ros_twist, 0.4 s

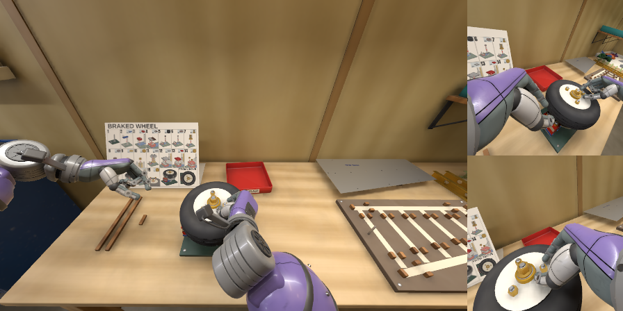R 453 22 992, 53 50 -69, 74 -66 9, 13, tips 17 26 124, 15 66 125, 6 43 73, -10 40 66. L 454 247 1046, -32 -67 -67, -90 43 0, 9, tips 15 -30 125, 15 -64 125, 6 -44 74, -10 -40 66. Base. Head 0 34. Camera 164 0 1358, 83 0 -56, 0 -100 0

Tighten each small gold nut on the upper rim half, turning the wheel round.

right_twist: {linear: {x: 0.014, y: -0.004, z: 0.002}, angular: {x: 0.01, y: 0.00, z: 0.43}}
right_gripper: {position: 0.016}
right_thumb: {thumb_x: -0.004, thumb_y: 0.005, thumb_z: 0.002}
right_index: {index_x: 0.000, index_y: 0.000, index_z: 0.000}
right_middle: {middle_x: 0.000, middle_y: 0.000, middle_z: 0.000}
right_ring: {ring_x: 0.000, ring_y: 0.000, ring_z: 0.000}
left_twist: {linear: {x: 0.000, y: 0.000, z: 0.000}, angular: {x: 0.00, y: 0.00, z: 0.00}}
left_gripper: {position: 0.009}
left_thumb: {thumb_x: 0.000, thumb_y: 0.000, thumb_z: 0.000}
left_index: {index_x: 0.000, index_y: 0.000, index_z: 0.000}
left_middle: {middle_x: 0.000, middle_y: 0.000, middle_z: 0.000}
left_ring: {ring_x: 0.000, ring_y: 0.000, ring_z: 0.000}
cmd_vel: {linear: {x: 0.000, y: 0.000}, angular: {z: 0.000}}
head: {pan: 0.00, tilt: 0.00}
